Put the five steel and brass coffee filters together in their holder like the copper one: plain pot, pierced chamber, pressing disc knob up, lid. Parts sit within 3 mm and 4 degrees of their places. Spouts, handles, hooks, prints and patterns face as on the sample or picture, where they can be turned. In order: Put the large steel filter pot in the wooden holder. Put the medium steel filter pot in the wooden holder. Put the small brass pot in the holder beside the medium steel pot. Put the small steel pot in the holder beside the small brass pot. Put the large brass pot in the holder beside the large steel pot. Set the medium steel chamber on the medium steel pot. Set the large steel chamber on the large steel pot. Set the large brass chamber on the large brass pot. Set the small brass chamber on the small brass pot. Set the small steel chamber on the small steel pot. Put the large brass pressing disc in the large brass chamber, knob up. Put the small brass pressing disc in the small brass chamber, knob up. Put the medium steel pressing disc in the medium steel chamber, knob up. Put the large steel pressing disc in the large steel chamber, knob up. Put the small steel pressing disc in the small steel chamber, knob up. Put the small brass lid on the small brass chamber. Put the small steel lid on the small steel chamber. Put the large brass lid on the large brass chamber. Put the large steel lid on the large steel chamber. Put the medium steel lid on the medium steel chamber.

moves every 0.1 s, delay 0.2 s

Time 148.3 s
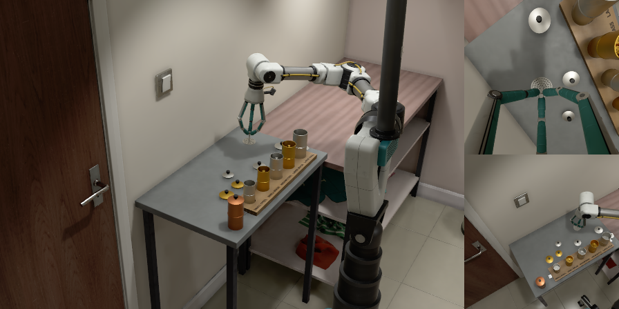C530 R526767766491600503495503400006t500489697i507504698m492505698e623711773

R561470496
R562471496
R563472496
R563475497499500499500
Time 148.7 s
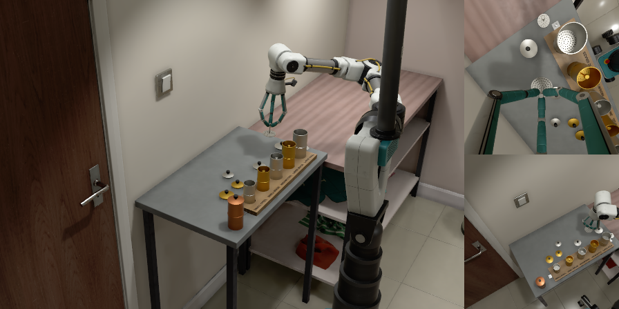C530 R547758765491600502495502400006t500489697i507504698m492505698e641708773

R562479497498500498500
R553491497
R538506497
R521514497
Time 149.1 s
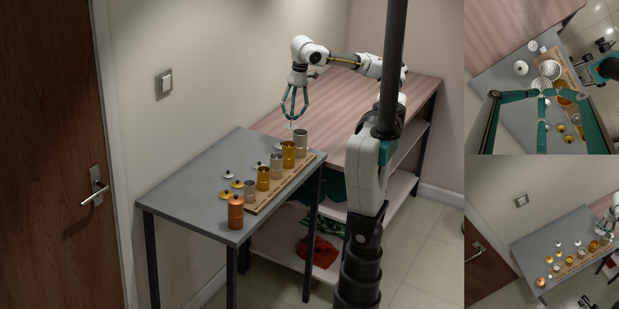C530 R567751765492600501495500400006t500489697i507504698m492505698e660706769

R509512498
hold
hold
hold
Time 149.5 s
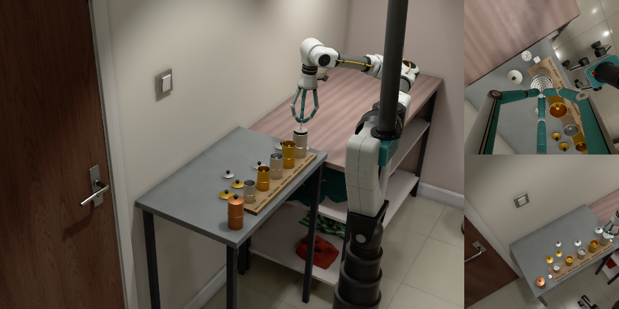C530 R572755764493600500495500400006t500489697i507504698m492505698e666707767

hold
R500501498
R500503498501500500500
R500505498
R500506499501500499500
R500506499500500499500t500510497i485491493m513491494
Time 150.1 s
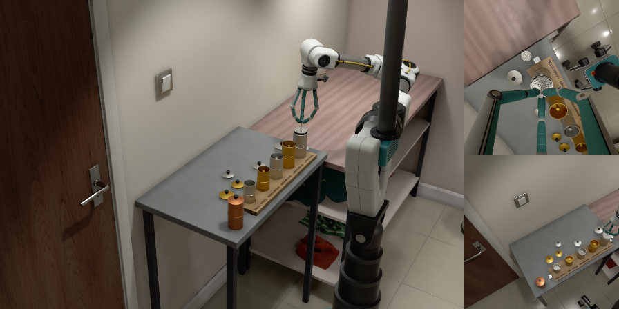C530 R572756764493600500495500400006t500489697i507504698m492505698e666707767

R500507499
R500506499499500499500
R500506499
R500506499
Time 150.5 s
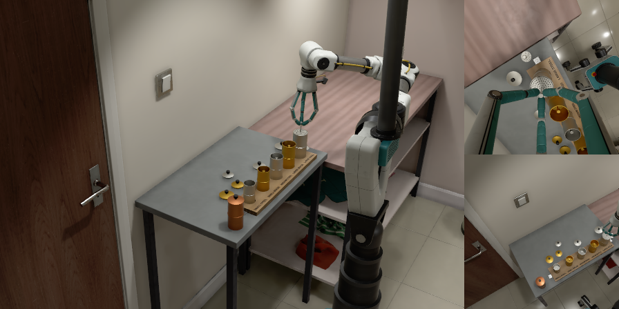C530 R572759764494600500495500400006t500489698i507504698m491504698e666707767

R500506499499500500500
R500506499
R500506499499500500500
R500506499499500499500
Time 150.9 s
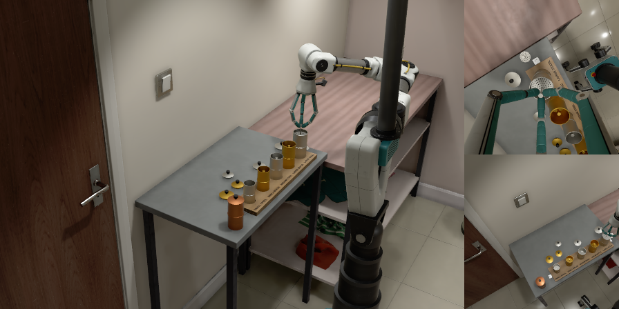C530 R572761765495600499495499400006t500489698i507504698m491504698e666708767

R500506499
R500506499499500499500
R500506499
R500506499
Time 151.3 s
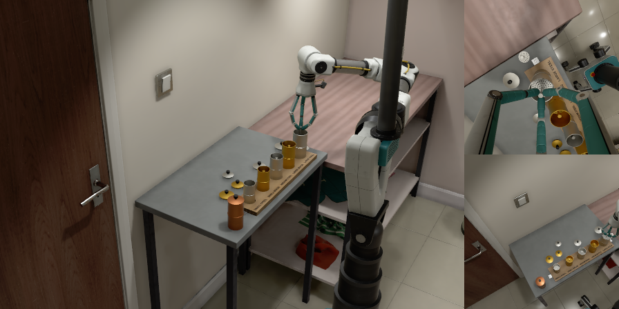C530 R572764765495600498495498400006t500489698i507504698m491504698e665708767

R500506499499500499500
R500506499
R499506499499500499500
R499507499499500500500
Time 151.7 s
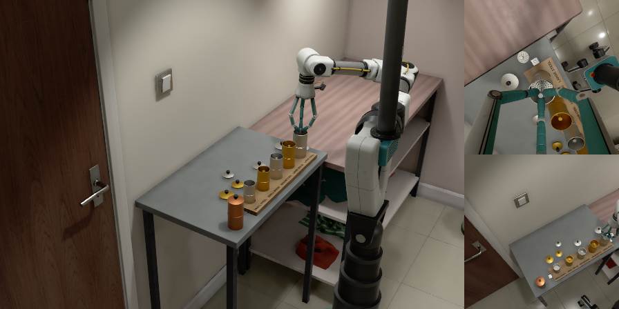C530 R572766765496600497495497400006t500489698i507504698m491504698e665709767

R500506499499500500500
R500506499499500500500
R500505499499500499500
R500503499
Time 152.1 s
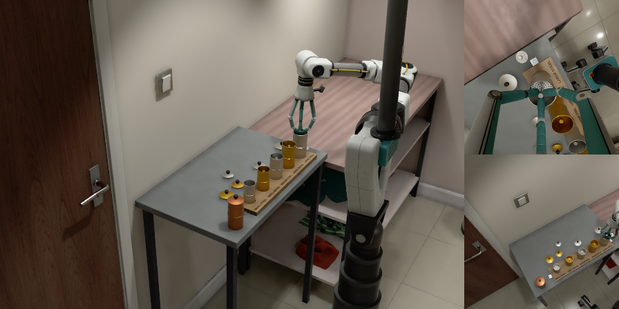C530 R572769765497600496495495400006t500489698i507504698m491504698e665709767

R500501499t500511496i486490493m514492494
hold
hold
Rt500507498i491494496m509495497
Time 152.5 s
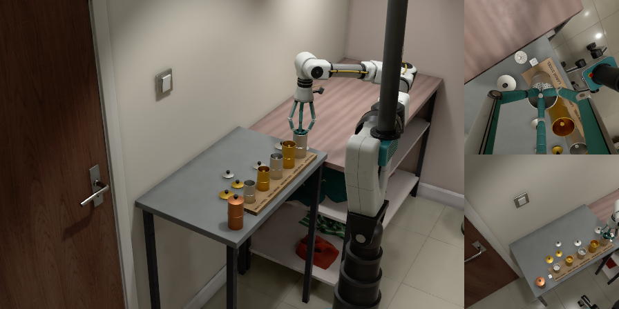C530 R572770765498600495495495400006t500489698i507504698m491504698e665709767

R500497499t500502499i498499499m502499499
R500496498t500499500i501500500m499500500
R500493498t500498500i501501500m499500500
R500485498t500498500i501501500m498501500
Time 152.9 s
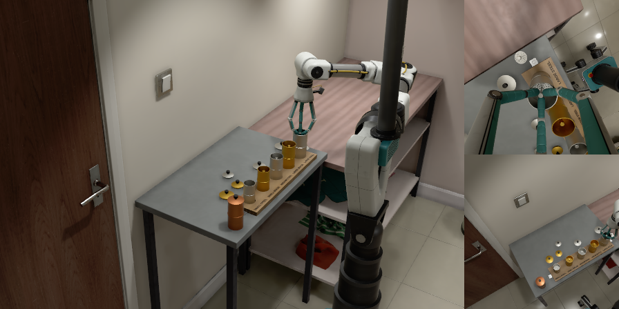C530 R572770765498600495495495400008t500488698i508505698m491505698e664709767

R501476501t500498500i502501500m498501500
R505469510501500500500t500493500i508504500m493504500
R510469522502500499500t500486501i513508501m488507501
R516484535503500499500i512507501m489507501
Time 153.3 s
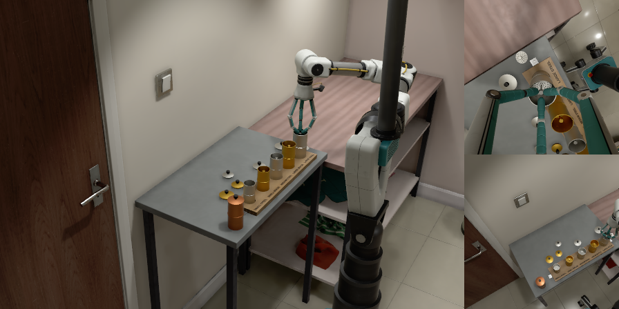C530 R572765765498600495495495400013t500486698i510506698m488506698e664708767

R519505544503499498500t500493501i508505501
R519527543503499498500
R516542536503500499500m499501500
R511552523503500499500m499501500
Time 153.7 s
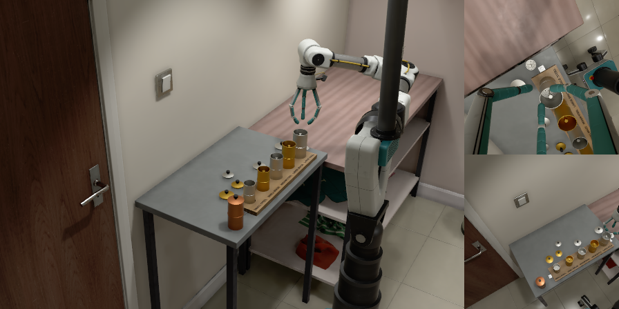C530 R577761777499600497495497400041t500472699i523514699m477513699e667708766

R507555513i501500500
R504550505
R501540501
R501525499
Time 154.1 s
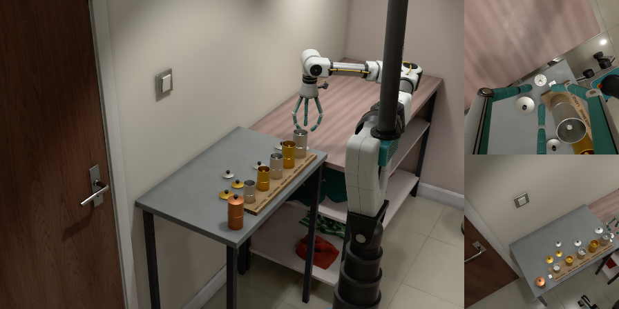C530 R580778786500600500496500400043t500472699i524514699m476514699e670710765

hold
hold
hold
hold
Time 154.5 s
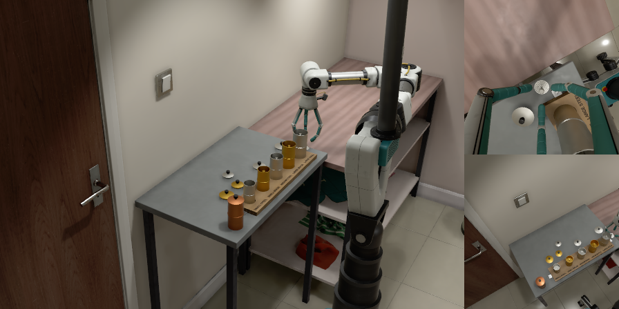C530 R581787786500600500496500400043t500472699i524514699m476514699e670710765

R500508498t500505500i495498500m505497500
R500515498t500511500i491495500m509495500
R500515498t500511500i490494500m510494500
R500508499t500511500i490494500m510494500
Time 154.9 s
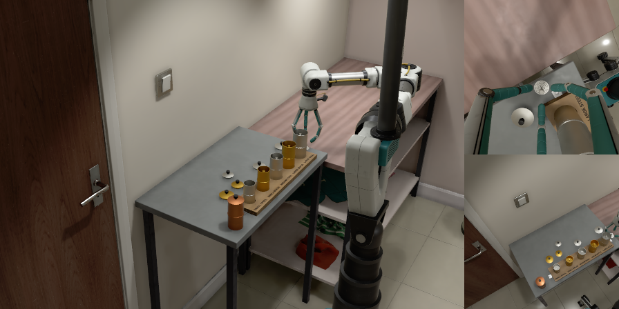C530 R581789786500600500496500400033t500477699i520512699m480512699e670711765

Rt500501500i499499500m501499500
Rt500505499i493496498m507496498
Rt500502500i498499500m502499500
Rt500504500i497498500m503498500
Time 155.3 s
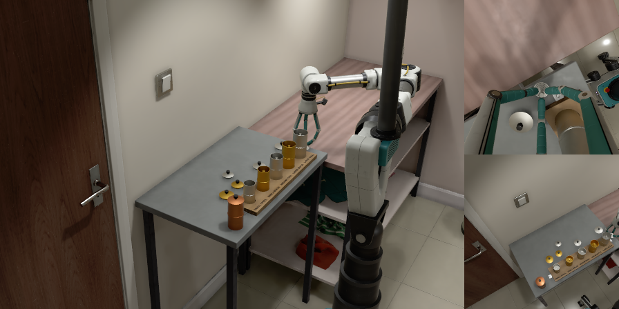C530 R580792786500600500495500400016t500485699i513507699m487507699e670711765

Rt500503501i498499501m502499501
Rt500505499i494496498m506496498
Rt500510496i487492494m513492494
Rt500514494i482490492m518490492
R500492499
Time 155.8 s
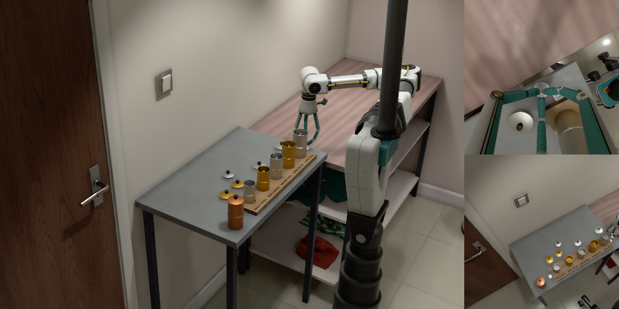C530 R580792786500600500495500400008t500490699i509505699m491505699e670711765

R500480499t500512495
R500462499
R500446498i483490492
R500434497
